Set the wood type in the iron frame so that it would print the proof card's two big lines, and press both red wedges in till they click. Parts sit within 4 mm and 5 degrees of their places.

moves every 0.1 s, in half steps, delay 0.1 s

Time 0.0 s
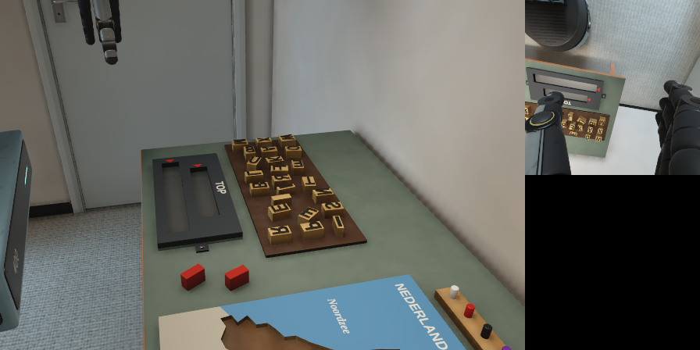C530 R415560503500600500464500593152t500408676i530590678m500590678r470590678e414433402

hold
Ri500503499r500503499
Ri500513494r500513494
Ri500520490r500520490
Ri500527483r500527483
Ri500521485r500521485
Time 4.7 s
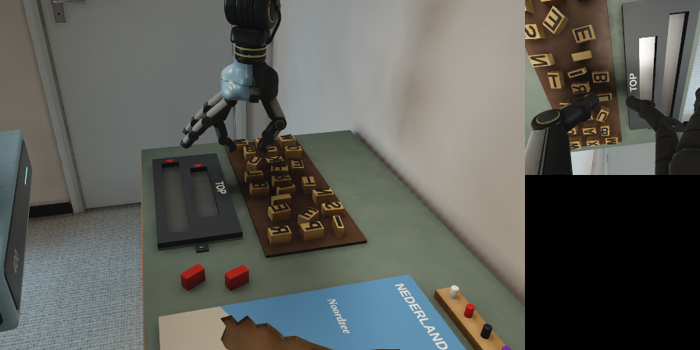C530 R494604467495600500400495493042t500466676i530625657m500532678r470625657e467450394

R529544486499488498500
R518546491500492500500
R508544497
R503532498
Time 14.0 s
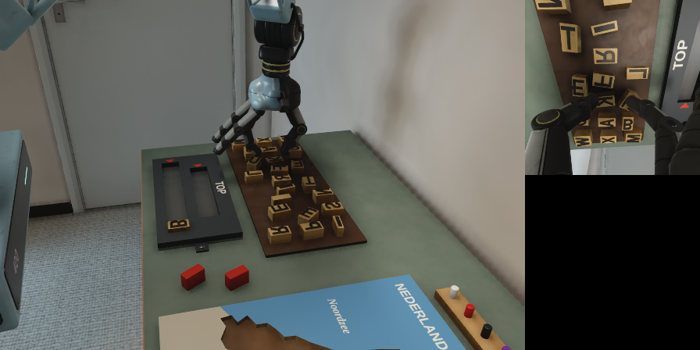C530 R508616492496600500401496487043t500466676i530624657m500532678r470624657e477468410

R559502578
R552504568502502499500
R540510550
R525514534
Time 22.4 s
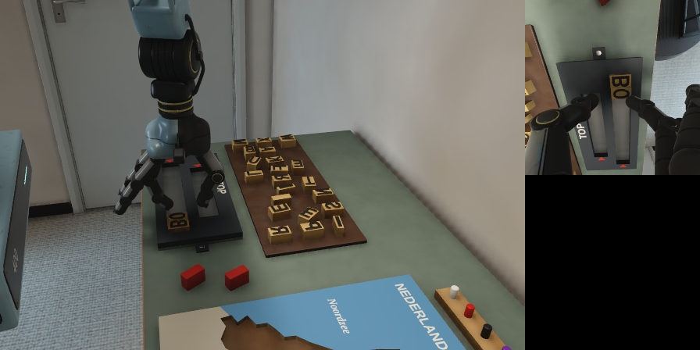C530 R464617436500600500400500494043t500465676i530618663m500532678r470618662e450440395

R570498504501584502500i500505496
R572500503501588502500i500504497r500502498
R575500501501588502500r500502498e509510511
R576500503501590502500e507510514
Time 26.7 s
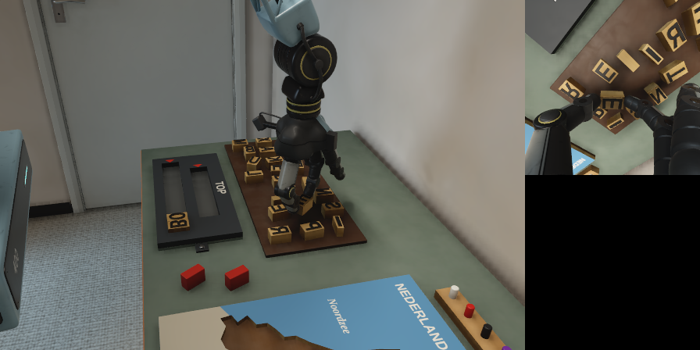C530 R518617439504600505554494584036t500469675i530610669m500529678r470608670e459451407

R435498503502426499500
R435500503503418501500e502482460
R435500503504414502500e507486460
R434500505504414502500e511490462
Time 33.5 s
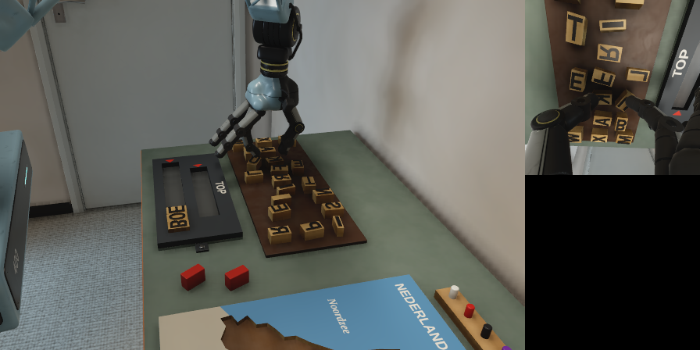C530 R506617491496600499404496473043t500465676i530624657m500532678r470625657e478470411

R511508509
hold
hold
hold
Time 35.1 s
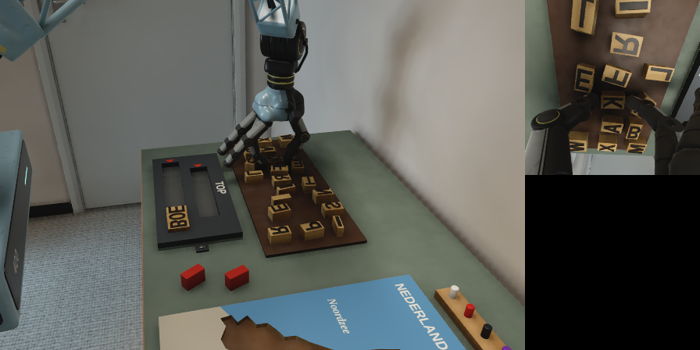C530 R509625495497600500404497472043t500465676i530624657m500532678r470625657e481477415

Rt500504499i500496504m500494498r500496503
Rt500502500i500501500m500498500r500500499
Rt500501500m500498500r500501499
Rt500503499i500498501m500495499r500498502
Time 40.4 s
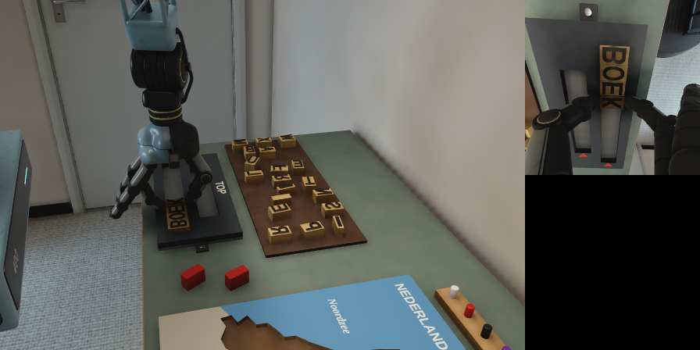C530 R456624446499600503402500478039t500467675i530614666m500530678r470606671e448446407

R503472501i500501499m500502500r500502499
R511464505500508500500i500506495r500510493
R520468513500520500500r500513490
R532478522500540500500i500505496r500513490
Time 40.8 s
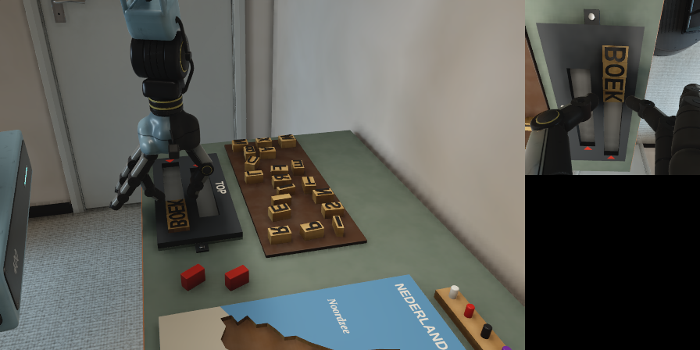C530 R456620447500600503402500480042t500466675i530614666m500531678r470609669e448443403

R541488526501560502500i500505496r500510492
R542494527501576502500i500505496
R541498526500586500500i500505496r500503497
R538500525500590500500i500505495
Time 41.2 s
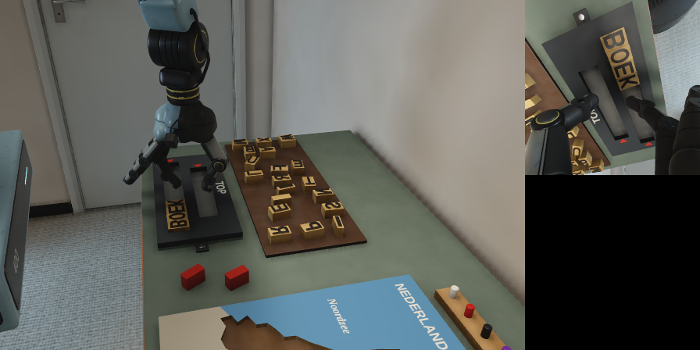C530 R465616452500600504404499526042t500466675i530620661m500532678r470623658e447443402

R538500525500592500500i500504496r500501499
R540498524500592500500i500504496
R538498525500590500500i500503497e474510537
R535500525503590501500e475512538
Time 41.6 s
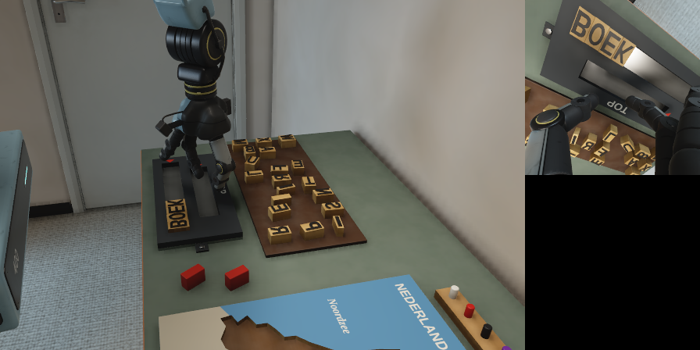C530 R473616457502600503440499580043t500466675i530620661m500532678r470624657e444445409

R537500523503590501500
R537500523502590499500i500503497
R537500523500590500500i500503497
R538500525502590499500i500503497
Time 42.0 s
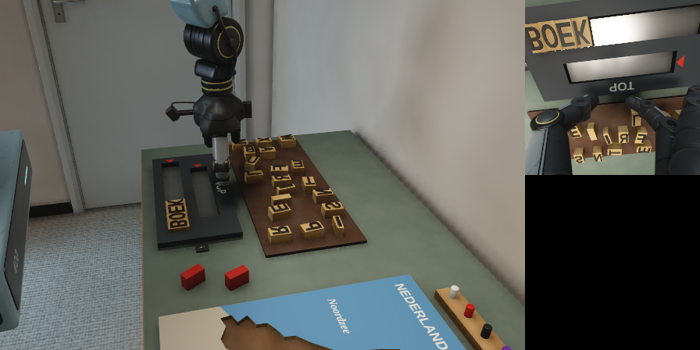C530 R480616463503600503501497600043t500466675i530618662m500532678r470624657e439447417

R540500524503592501500i500507494
R537498523503592501500
R537500523502590499500i500507493
R537500526502590499500i500503497
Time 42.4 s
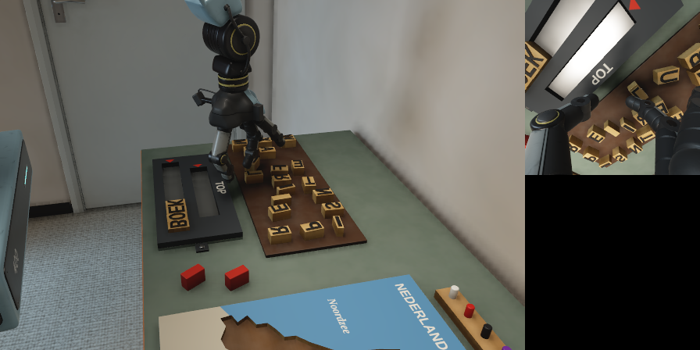C530 R488616468503600502563497578043t500466675i530623658m500532678r470624657e435451425

R538500525502590499500i500502498e469532551
R538498525502590499500i500502498e469536551
R537500523502590499500i500504496e471538550
R537500523502590499500
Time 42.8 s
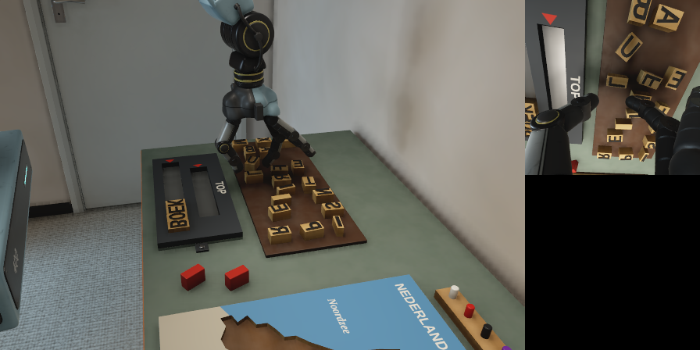C530 R496616473504600500597496524043t500466675i530622660m500532678r470624657e429458435

R540500524502592499500
R538500525502592499500
R538500525501590497500
R537500523501590497500
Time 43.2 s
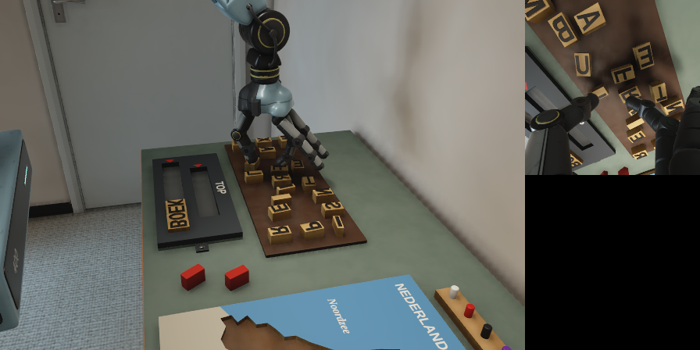C530 R504616478503600499591496459043t500466675i530622660m500532678r470624657e425467444

R537500523502592499500e485556546
R540500524502592499500
R541500526502588499500
R545502528500578500500
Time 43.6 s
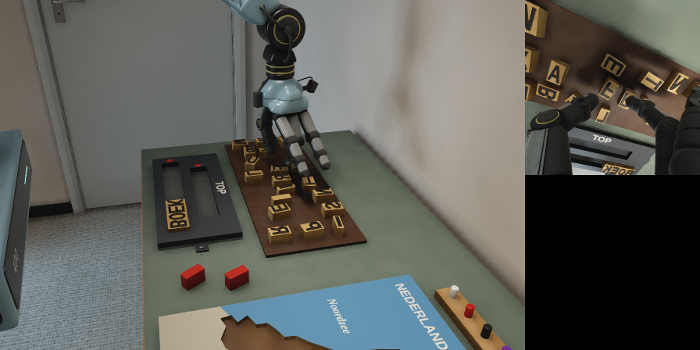C530 R512616483502600497547496412043t500466675i530622660m500532678r470624657e421478454

R546506527500566500500
R541512526499542498500
R532514520501522497500
R518510509
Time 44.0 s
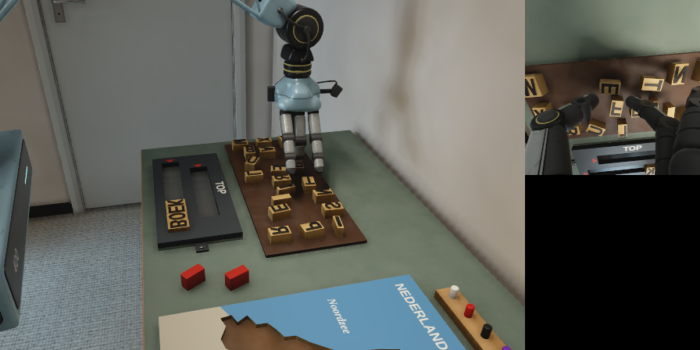C530 R520618489501600495509495401043t500466675i530622660m500532678r470624657e425489460

R508504502
hold
hold
R497508499501498502500
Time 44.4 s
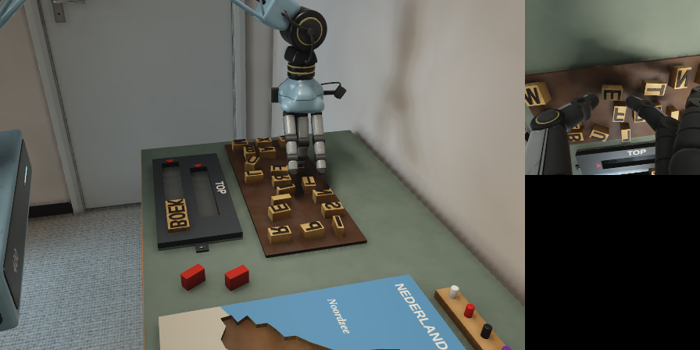C530 R522619490502600496507496400043t500466675i530622660m500532678r470624657e426491460

R497516499502496503500e507510503
R499520498
R500520500
R500520500
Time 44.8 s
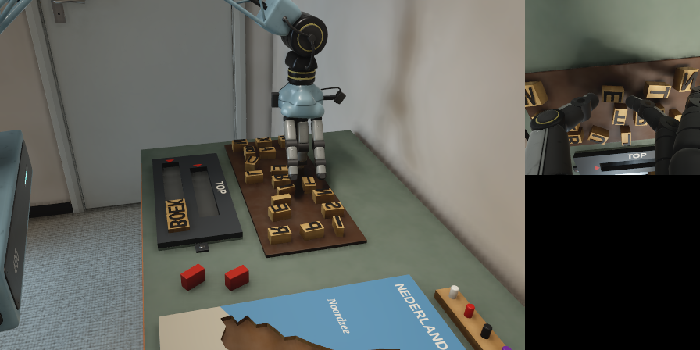C530 R521622490500600497509497400043t500466675i530622660m500532678r470624657e427493461

R500518500
hold
hold
R501500497
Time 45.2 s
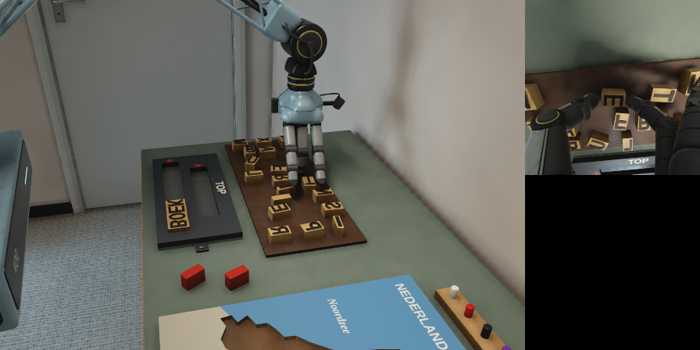C530 R521625490500600497509497400043t500466675i530622660m500532678r470624657e428495461

hold
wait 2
Rt500502500i500503497m500497500
Rt500504500m500496500
hold
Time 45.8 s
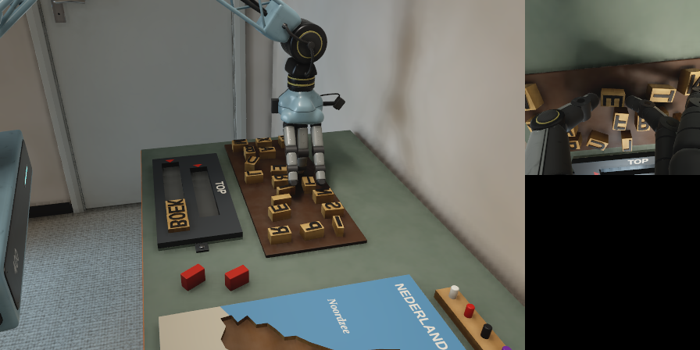C530 R521625490500600497509497400041t500466675i530621660m500531678r470624657e428494461

Rt500500501m500499500
Rt500502500i500501499m500495499r500496503
Ri500498502r500494505
R500492500t500504499i500496503m500494499r500493506
R500478500i500496503r500494505
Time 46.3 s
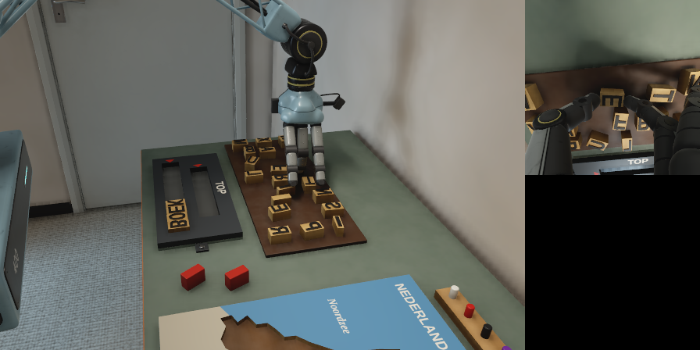C530 R521625490500600497509497400037t500468676i530619662m500528678r470620660e428494461

R496466498t500505499r500493505
R489462495i500495504r500492506
R478468488500490500500i500495504r500493505
R463480481500474500500t500504499i500497502r500493504
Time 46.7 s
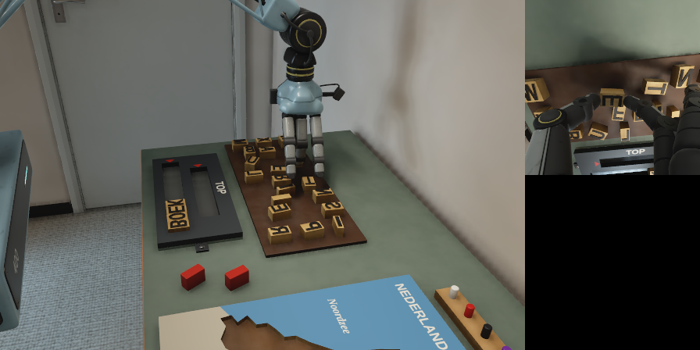C530 R520618489500600497509497400036t500469676i530614666m500528678r470612667e426491460

R456492477497454499500i500501499r500495503
R456496477497434499500e477458479
R458498480497420499500e483454475
R461498480498414497500e490450471
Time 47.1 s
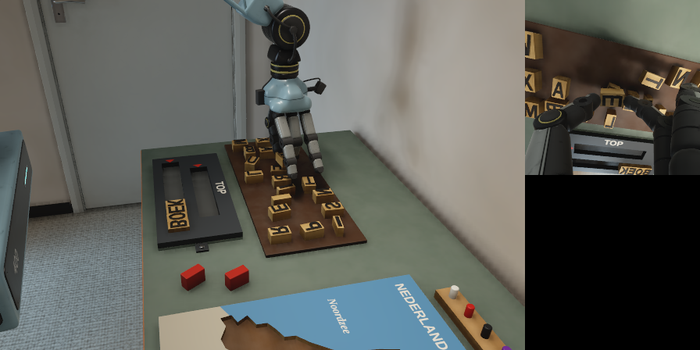C530 R511617485502600497545496411036t500469676i530610669m500528678r470606670e422482456

R463498481498412497500e497448466
R465500480498412497500e502450463
R465500480496412498500
R462500479497412499500
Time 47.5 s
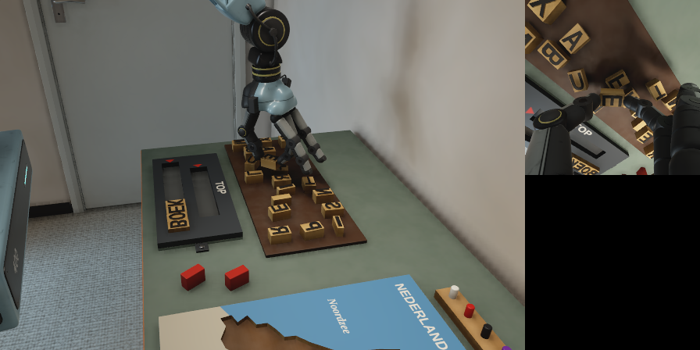C530 R504617481507600498589493454036t500469676i530610669m500528678r470606671e421471449

R463498481499412498500
R463498481499412498500
R463498481499412498500
R463500481499412498500
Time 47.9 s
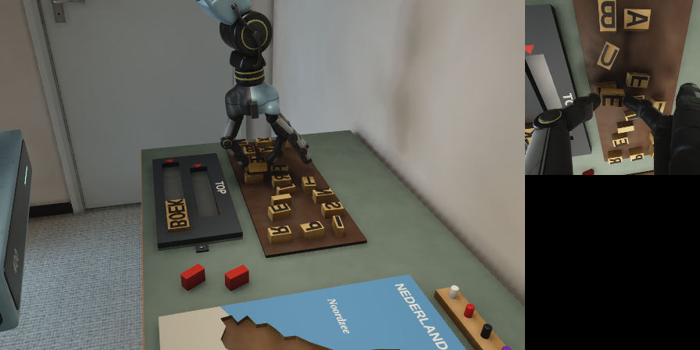C530 R497616477509600502598491516036t500469676i530610669m500528678r470606671e425461439

R465500480500412500500e534464446
R462500479500412500500
R463500481500412500500
R465500480502410499500
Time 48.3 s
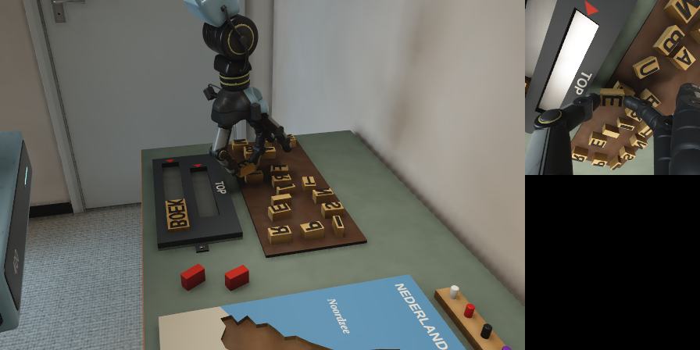C530 R489617473508599507569490572036t500469676i530610669m500528678r470606671e431453428

R465500480500410500500
R465500480500412500500
R465500483501412502500
R465500480501412502500
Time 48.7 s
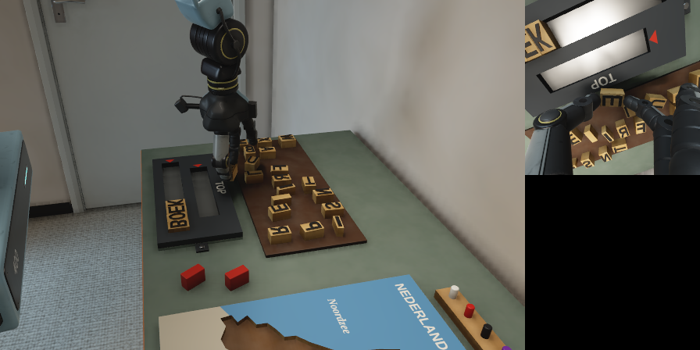C530 R482617469503599511512489599036t500469676i530610669m500528678r470606671e441449418

R465500480501412502500
R463500481501412502500e541496461
R466500482501412502500e539498465
R466500482499412503500e537502469
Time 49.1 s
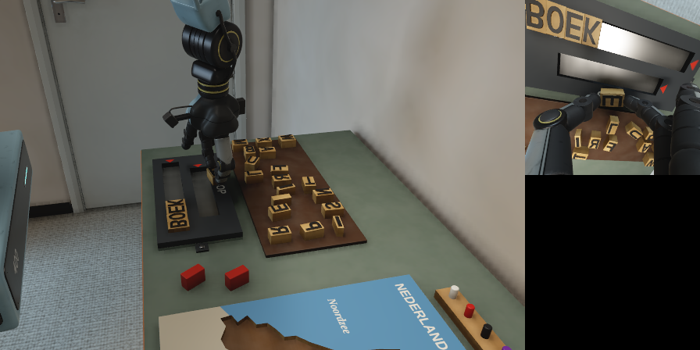C530 R474617465496599511451489586036t500469676i530610669m500528678r470606671e450447408

R465500483499412503500e536504471
R465500483499412503500e533506473
R465500483499412503500e529506478
R465502483499412503500e525508483
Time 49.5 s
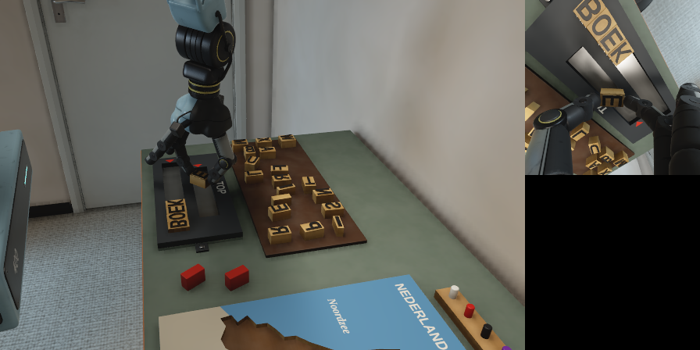C530 R467617461490599506409488540036t500469676i530610669m500528678r470606671e456447402

R460502483499418503500e518506488
R458502480499430503500e512502492
R458504480499448503500
R463510481501470502500
